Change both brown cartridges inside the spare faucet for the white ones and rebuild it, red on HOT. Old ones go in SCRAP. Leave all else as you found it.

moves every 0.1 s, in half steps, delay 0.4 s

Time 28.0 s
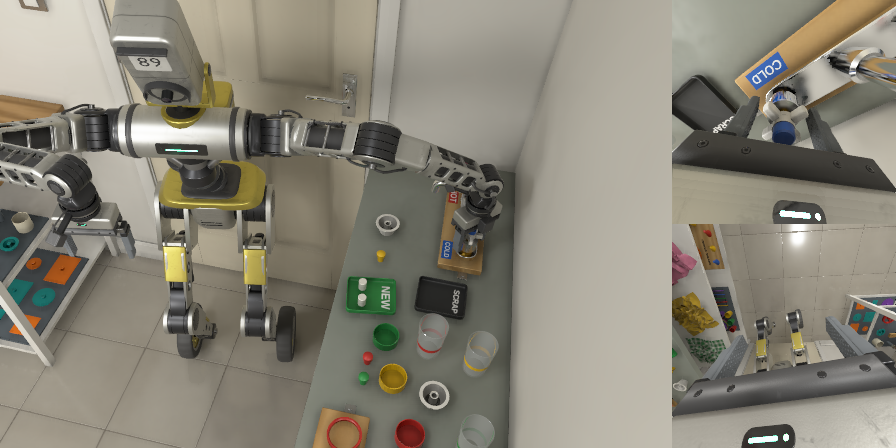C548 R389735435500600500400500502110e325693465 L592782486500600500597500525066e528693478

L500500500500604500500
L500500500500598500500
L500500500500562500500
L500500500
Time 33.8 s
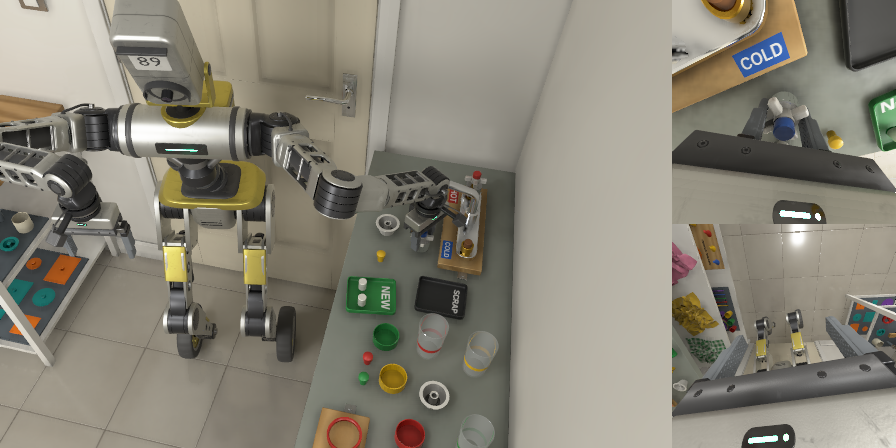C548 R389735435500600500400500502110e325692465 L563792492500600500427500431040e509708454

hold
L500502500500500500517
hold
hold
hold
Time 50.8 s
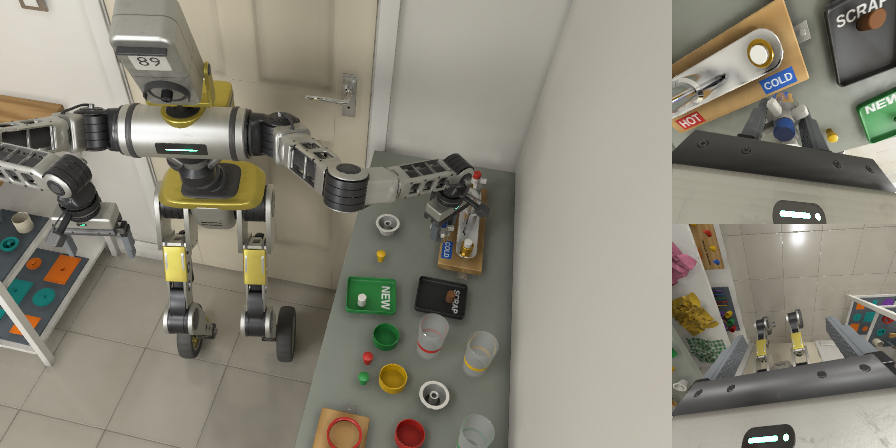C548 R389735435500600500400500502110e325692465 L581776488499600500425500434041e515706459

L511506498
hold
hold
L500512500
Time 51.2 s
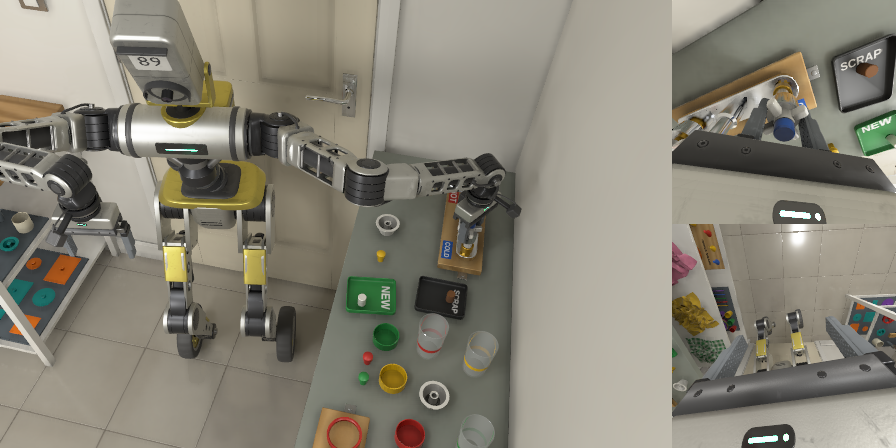C548 R389735435500600500400500502110e325692465 L591776486500600500427500432041e523709464

L499524498
L500526500
L500520500
L500516500
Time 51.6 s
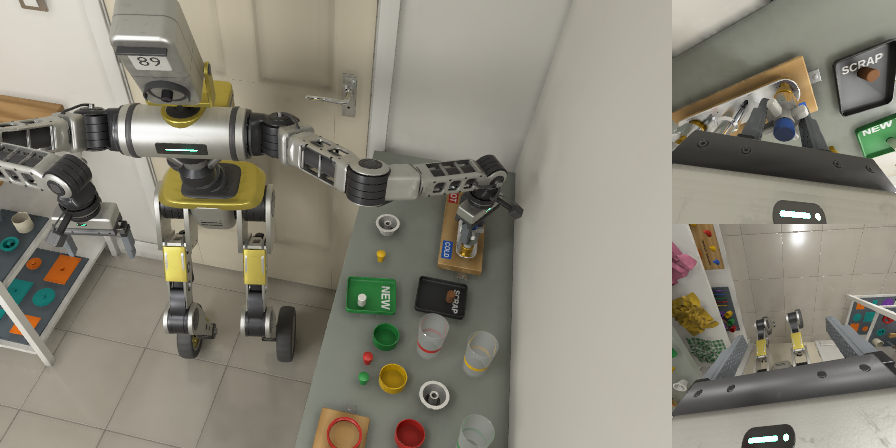C548 R389735435500600500400500502110e325692465 L591777486500600500427500432041e524710464

L500514500
L500510500
L498504501500508500500
L498504501500544500500
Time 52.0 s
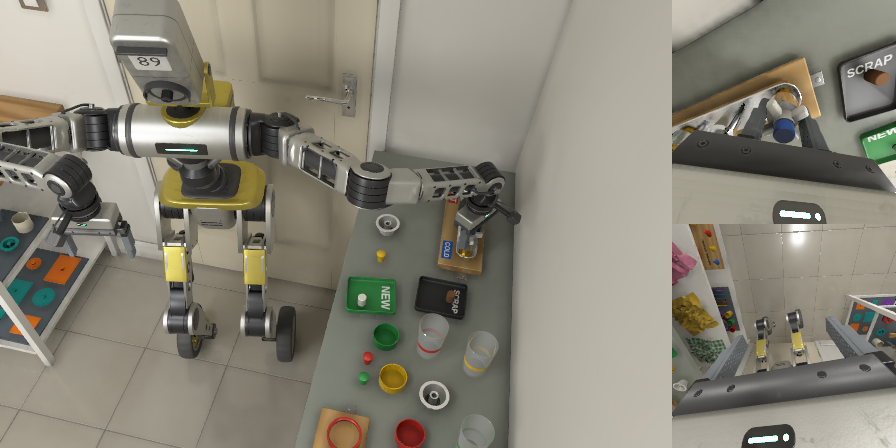C548 R389735435500600500400500502110e325692465 L592782486500600500427500432041e524712464

L498504501500584500500
L498504501500602500500e503482508
L501504502500606500500
L501504502500606500500
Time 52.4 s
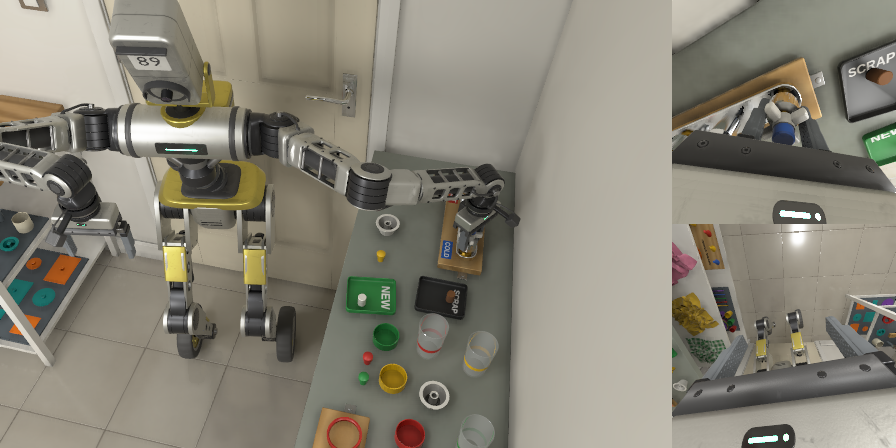C548 R389735435500600500400500502110e325692465 L592782486500600500418500443041e524712464

L501504502500606500500
L501504502500606500500
L501504502500606500500
L501504502500606500500
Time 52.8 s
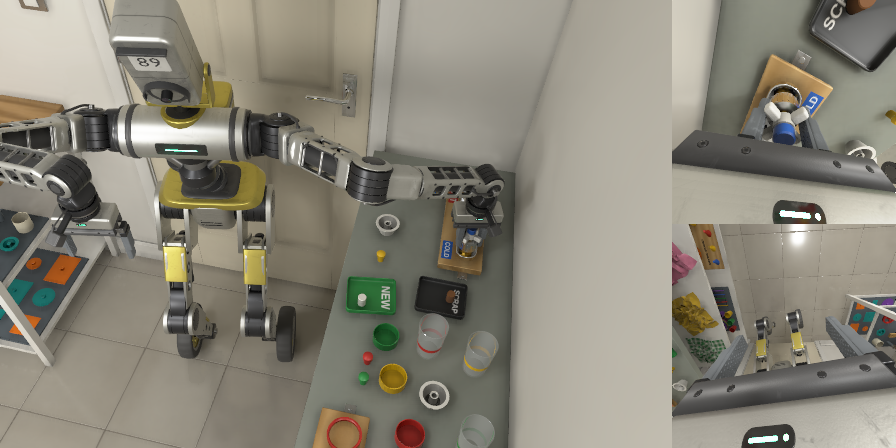C548 R389735435500600500400500502110e325693465 L591782486500600500404500527041e525708466

L503504501500606500500
L503504501500608500500
L503504501500608500500
L503504501500606500500e507476519
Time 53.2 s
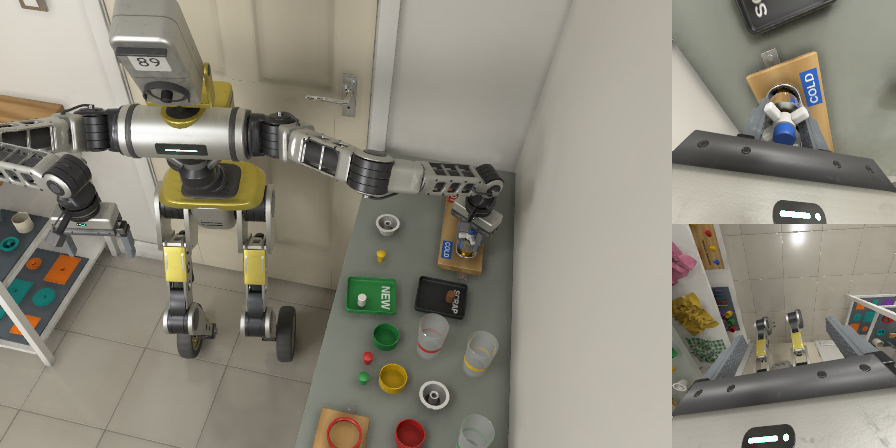C548 R389735435500600500400500502110e325693465 L591782486500600500452500588041e525704468

L503504501500606500500
L503504498500606500500
L503504498500606500500
L503504498500608500500
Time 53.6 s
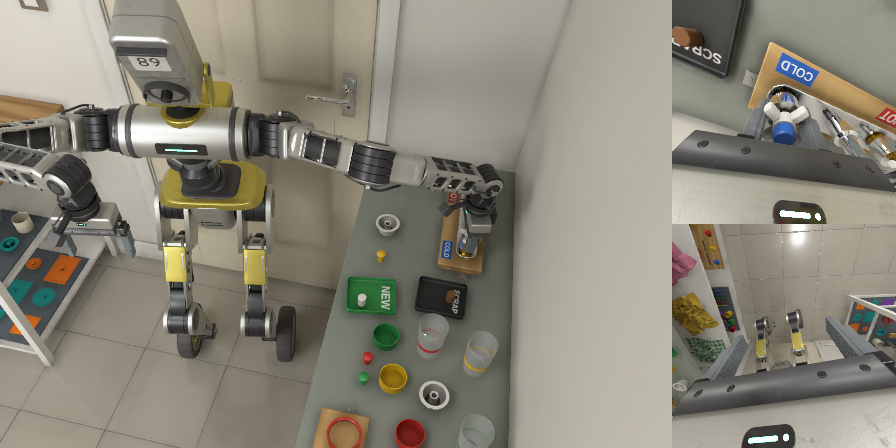C548 R389735435500600500400500502110e325693465 L591782486500600500519500598041e526700471

L503504498500608500500
L503504498500606500500
L501504497500606500500
L501504497500606500500
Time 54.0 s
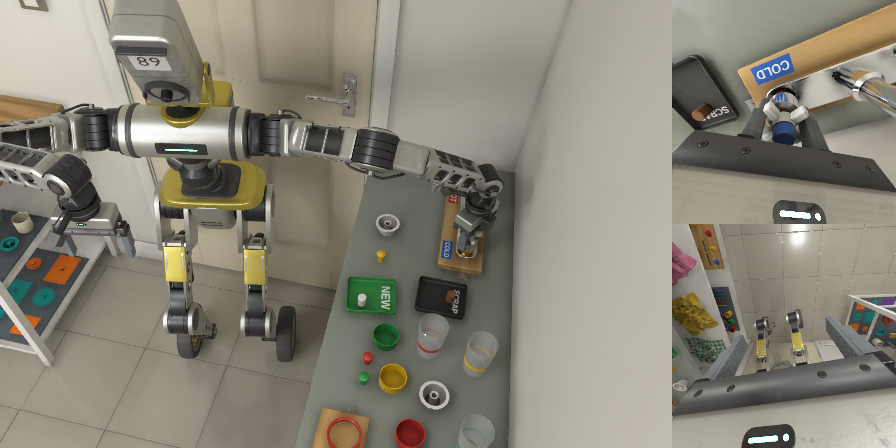C548 R389735435500600500400500502110e325692465 L591782486500600500584500554041e528695475

L501504497498606501500
L501504497498608501500
L501502497498600501500
L499502498500562500500
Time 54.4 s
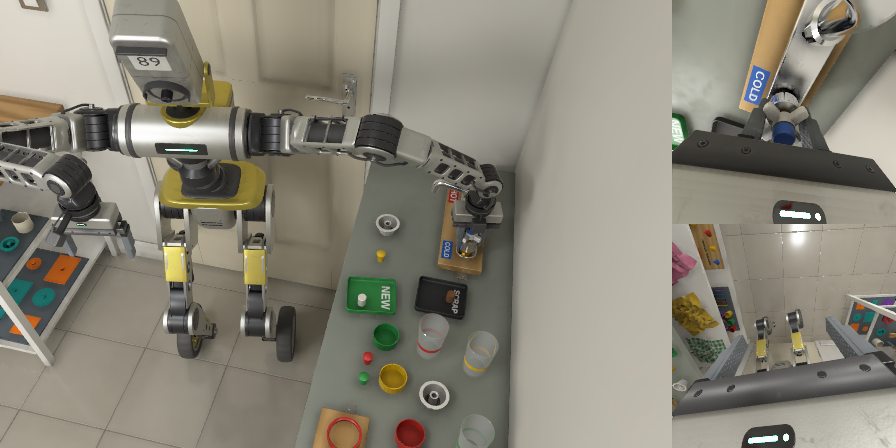C548 R389735435500600500400500502110e325692465 L591782486500600501595500469041e529691481

L499502498500522500500
hold
hold
L499504498498500501525
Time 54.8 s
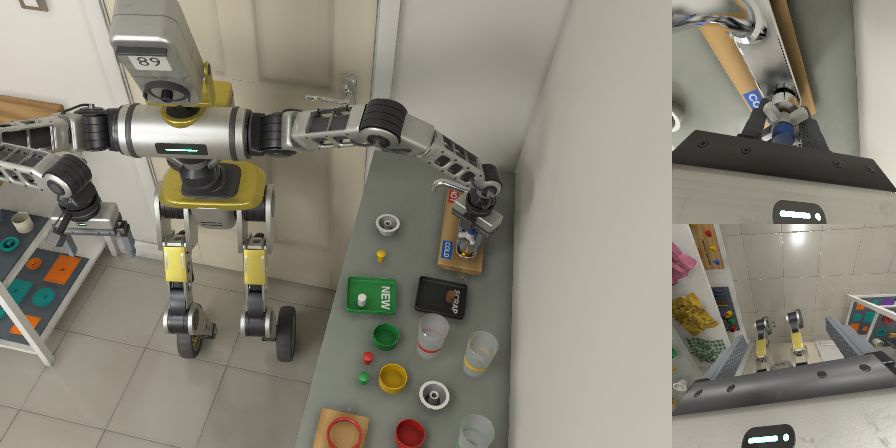C548 R389735435500600500400500502110e325692465 L592783486501600500564500423041e531688487

hold
hold
hold
L500498500500476500500
L500498500500432500500
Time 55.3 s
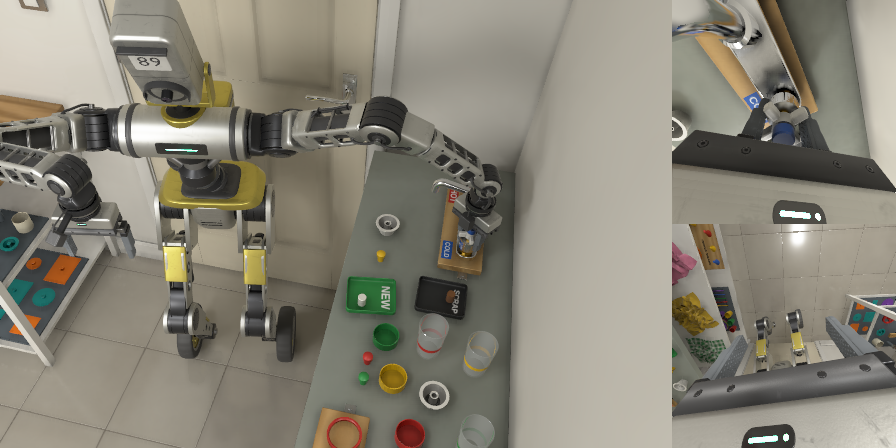C548 R389735435500600500400500502110e325692465 L591783486500600500562500422066e531688487

L500500500500404500500
L500500500500394500500
L500500500500392500500
L500500500500392500500
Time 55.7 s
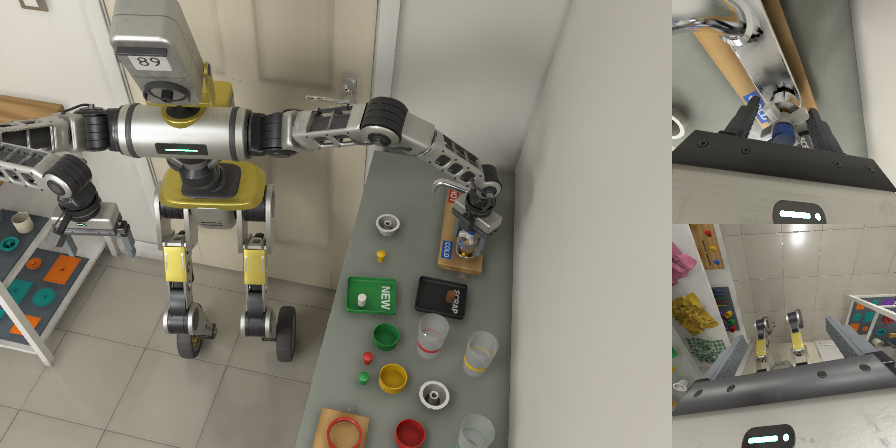C548 R389735435500600500400500502110e325692465 L591783486500600500579500439066e531689485

L500500500500394500500
L500500500500394500500
L500500500500392500500
L500500500500392500500
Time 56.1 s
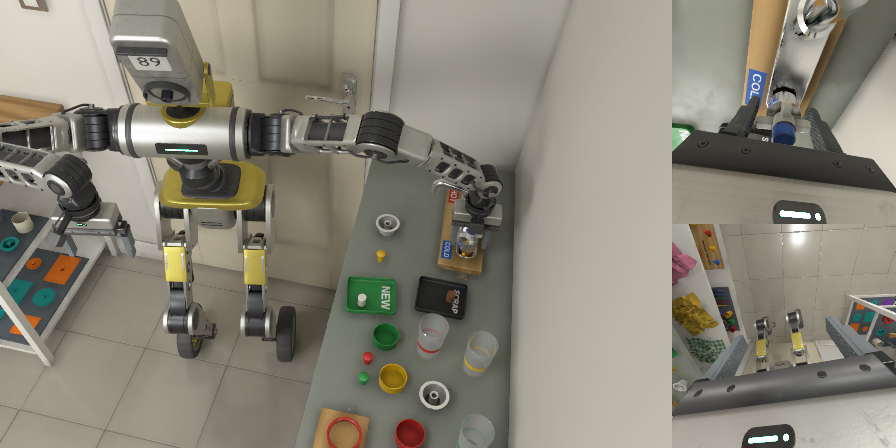C548 R389735435500600500400500502110e325692465 L591783486500600500600500505066e529693478

L500500500500394500500
L500500500500394500500
L500500500500392500500
L500502500500392500500
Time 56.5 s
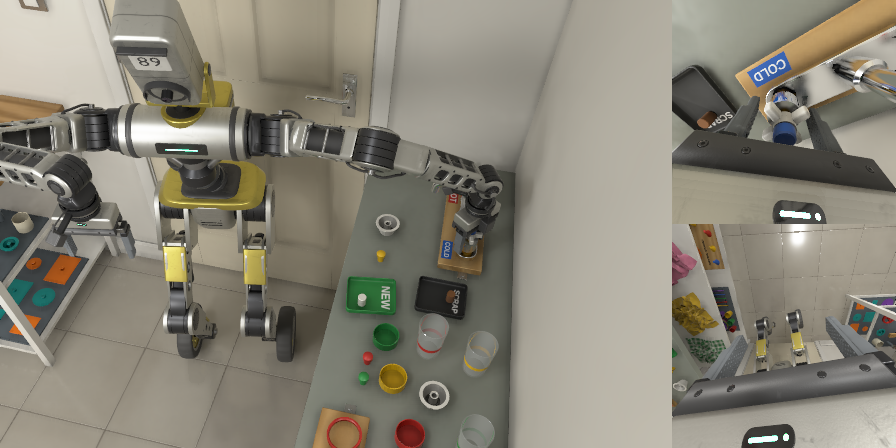C548 R389735435500600500400500502110e325692465 L591783486500600500556500583066e527698473

L500502500500394500500
L500500500500394500500
L500500500500392500500
L500500500500392500500
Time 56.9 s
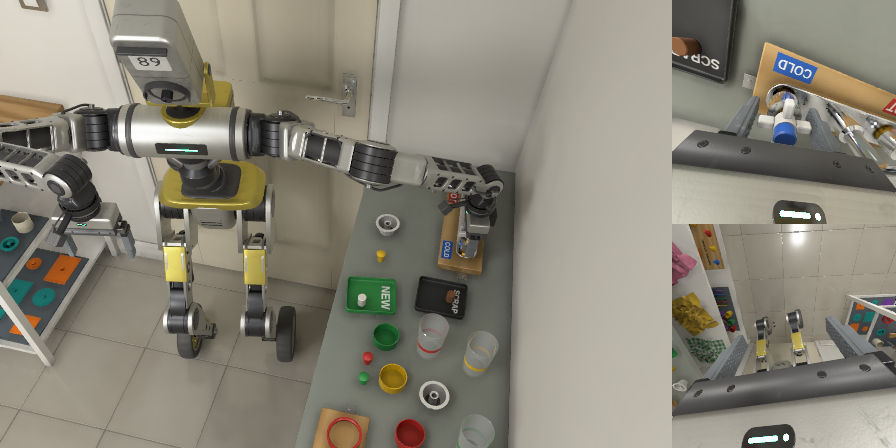C548 R389735435500600500400500502110e325692465 L591783486500600500488500599066e526703469

L500500500500392500500
L500500500500392500500
L500500500500394500500
L500500500500394500500
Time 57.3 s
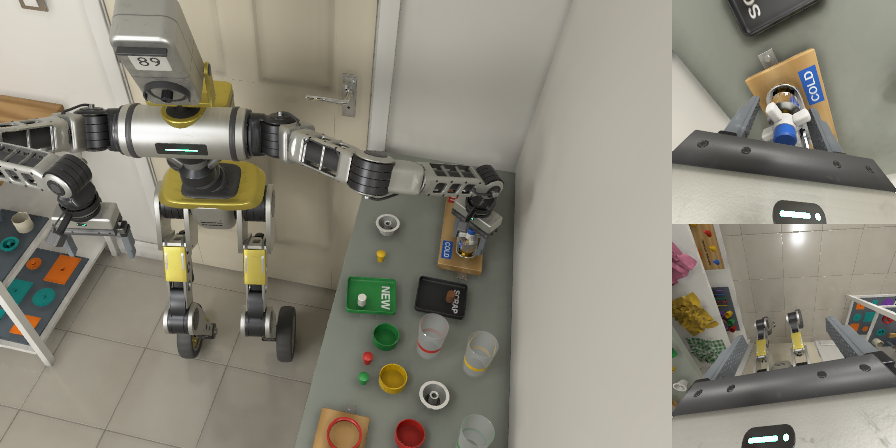C548 R389735435500600500400500502110e325692465 L591783486500600500420500560066e525707466

L500500500500392500500
L500500500500392500500
L500500500500418500500
L500500500500460500500
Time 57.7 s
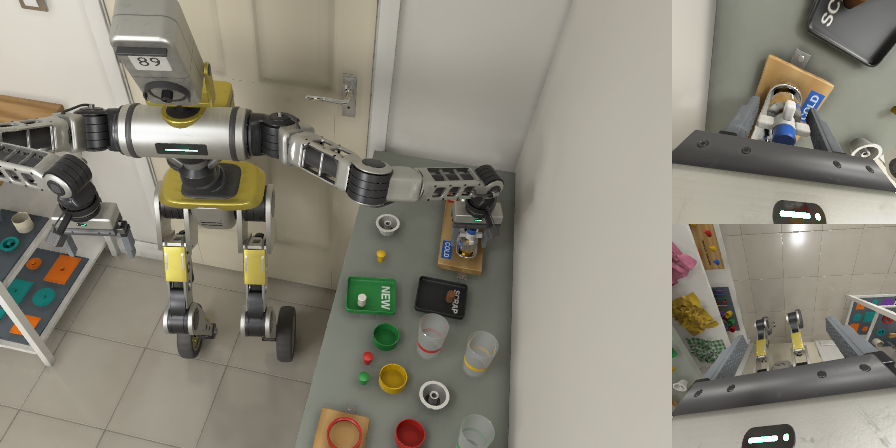C548 R389735435500600500400500502110e325692465 L591783486500600500402500483066e524711465

hold
hold
L500500500500502500460
L500500500500502500460
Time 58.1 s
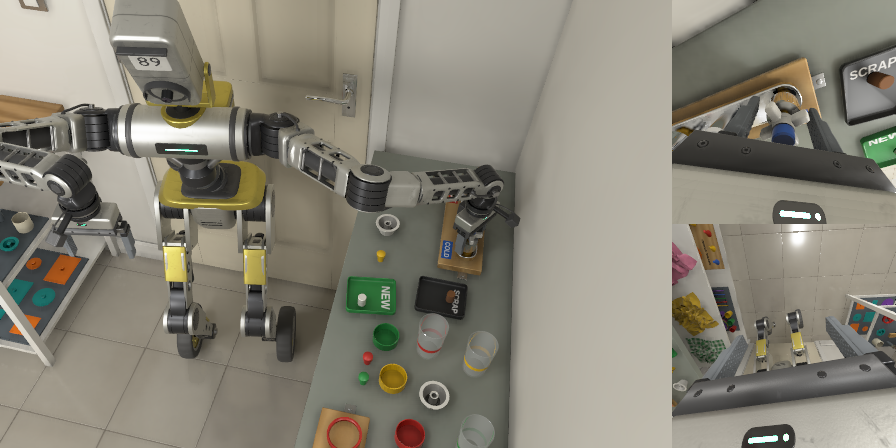C548 R389735435500600500400500502110e325692465 L591783486500600500434500425066e524713464

L500500500500500500460
L500500500500500500490
L500500500500508500490
L500500500500546500490e503488505
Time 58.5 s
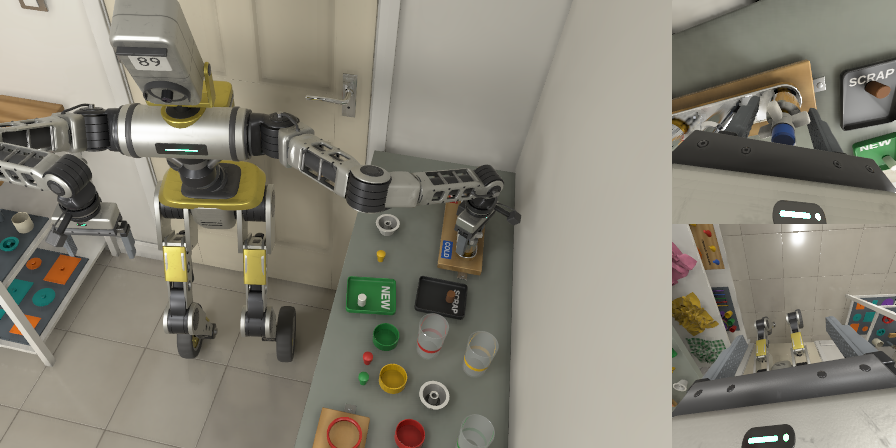C548 R389735435500600500400500502110e325692465 L591783486500600500435500424041e524713464

L500500500500586500500
L500500500500604500500
L500500500500606500500
L500500500500606500500
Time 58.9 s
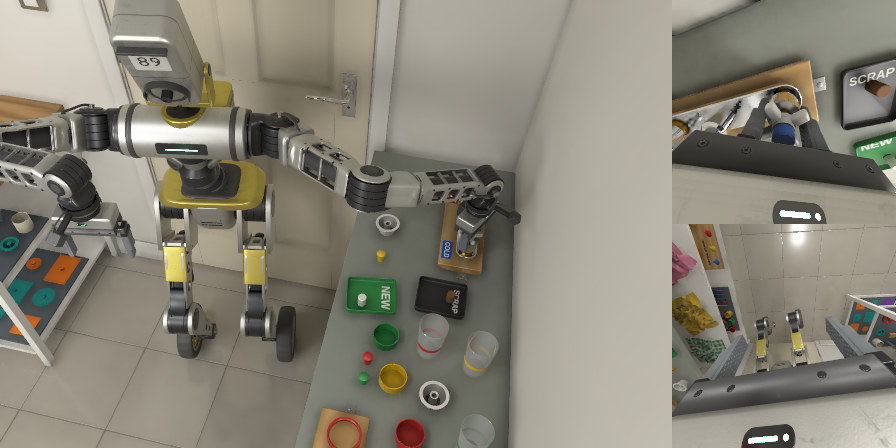C548 R389735435500600500400500502110e325693465 L591783486500600500424500435041e524712464

L500500500500608500500
L500500500500608500500
L500500500500608500500
L500500500500608500500
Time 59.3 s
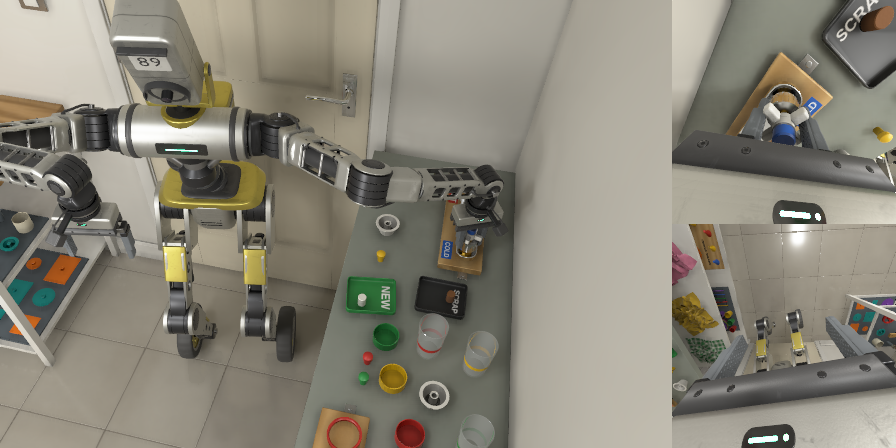C548 R389735435500600500400500502110e325693465 L591783486500600500400500508041e525709466

L500500500500608500500
L502500499500606500500e505476516
L502500499500606500500
L502500499500608500500
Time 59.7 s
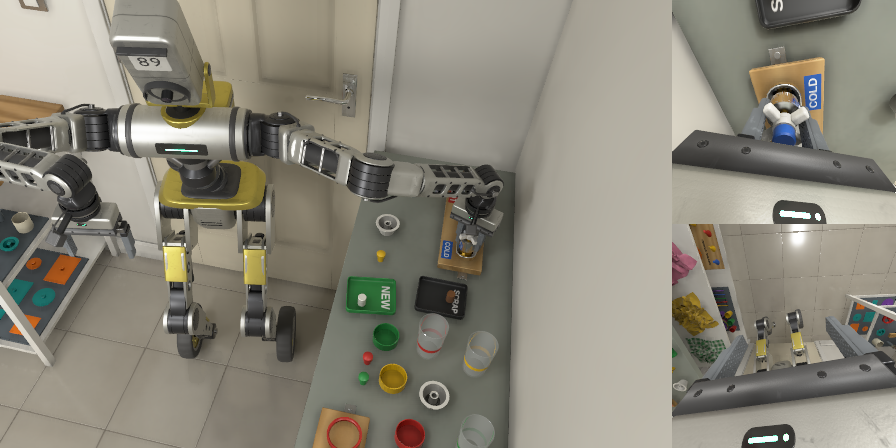C548 R389735435500600500400500502110e325693465 L591783486500600500438500578041e525705467

L502500499500608500500
L502500499502608499500
L502498499502608499500
L502498499500608500500
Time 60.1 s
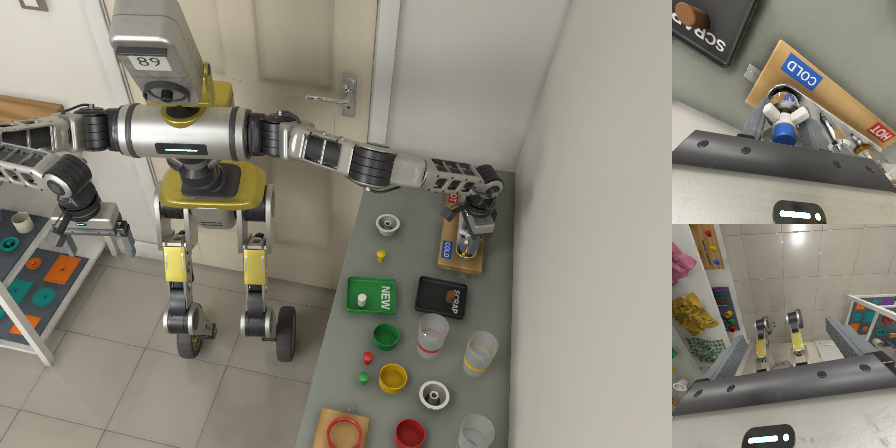C548 R389735435500600500400500502110e325692465 L591783486500600500504500600041e526700471

L502498499500608500500
L502498499500608500500
L502498499500606500500
L502498499500606500500
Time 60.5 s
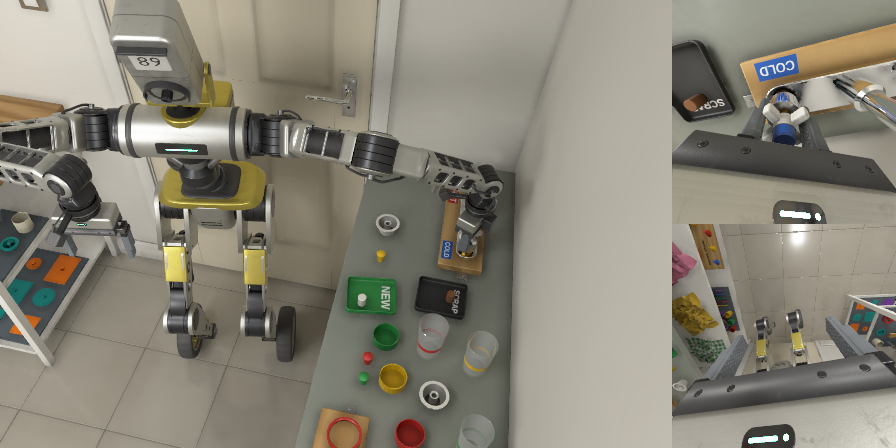C548 R389735435500600500400500502110e325692465 L591783486500600500576500565041e528696475

L502498499500608500500
L502498499500608500500
L502498499500600500500
L500498500500562500500
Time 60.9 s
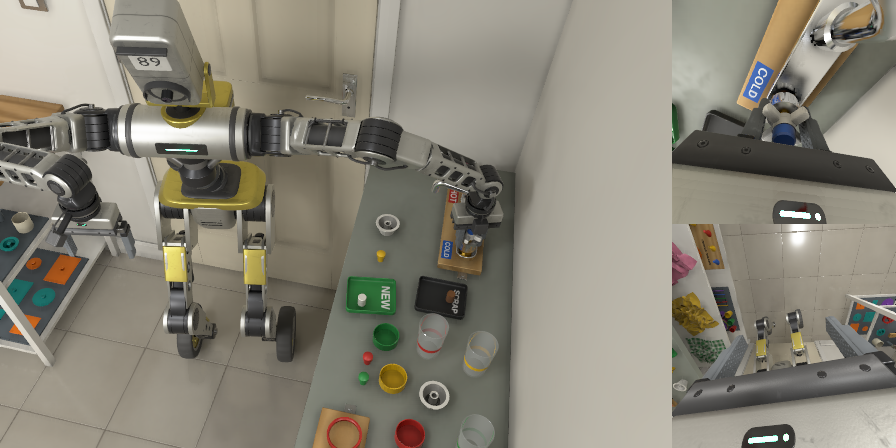C548 R389735435500600500400500502110e325692465 L591783486500600500598500480041e529692480

L500498500500522500500
hold
hold
hold
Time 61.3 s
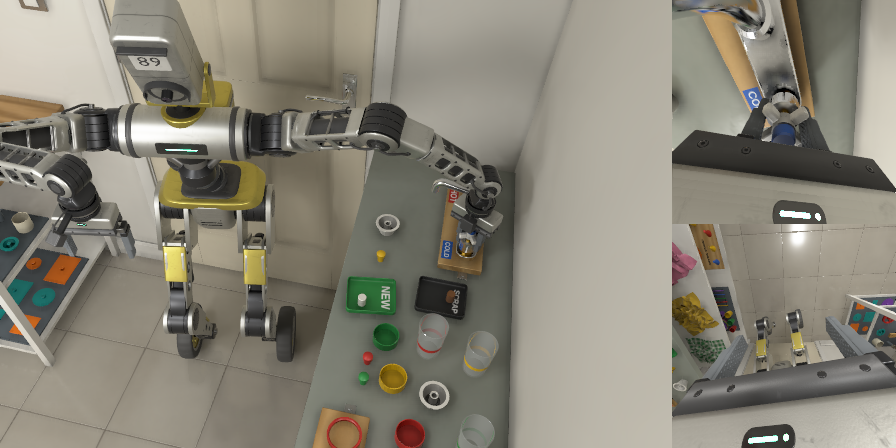C548 R389735435500600500400500502110e325692465 L591783486500600500566500425041e531689486

hold
L500498500500500500525
hold
hold
hold
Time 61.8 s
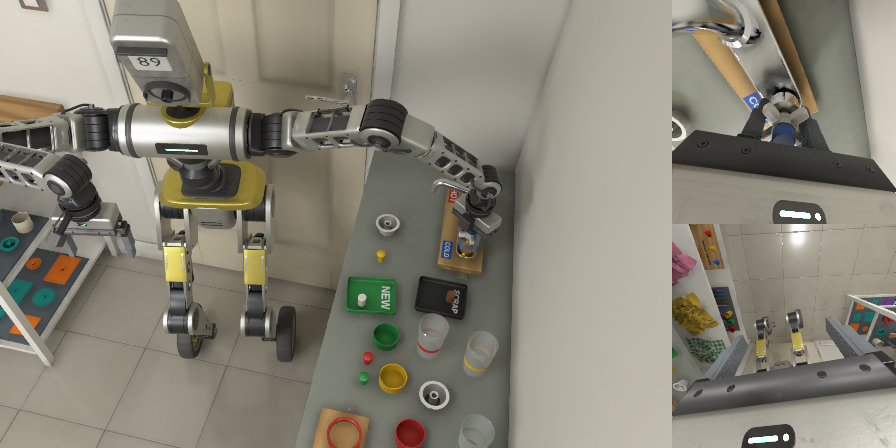C548 R389735435500600500400500502110e325692465 L591783486500600500563500422046e531689486

L500500500500474500500
L500500500500432500500
L500500500500402500500
L500500500500394500500
